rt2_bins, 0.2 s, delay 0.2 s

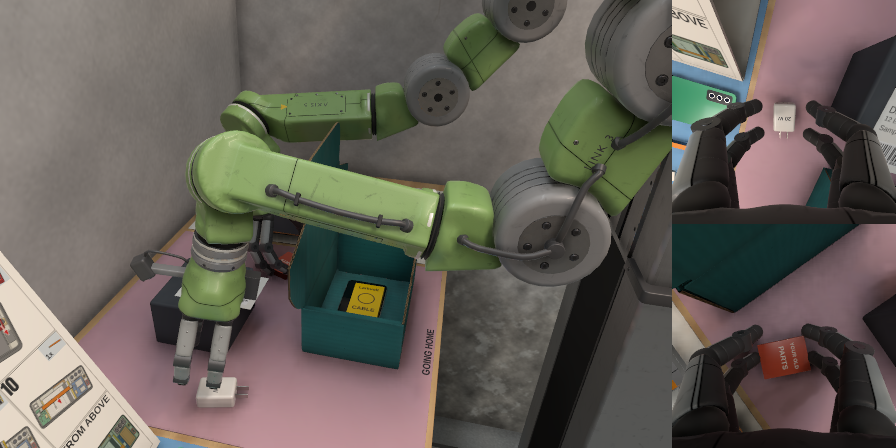R 404 -73 826, -35 24 -91, 56 83 0, 42, tips 18 -31 146, 18 27 146, -18 36 147, -18 -37 147. L 424 228 875, 19 6 -98, 27 -96 0, 48, tips 18 32 147, 18 -32 147, -18 -32 147, -18 32 146. Base. Camera 172 664 1342, 18 -85 -50, -97 -22 3

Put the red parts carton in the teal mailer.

0 131 127 145 128 128 128 157 128 128 128 128 128 128 128 127 128 128 130 128 128 128 128 128 128 128 158 128 128 128 128 128 128 128 128 128 128 128 128 128 128 128
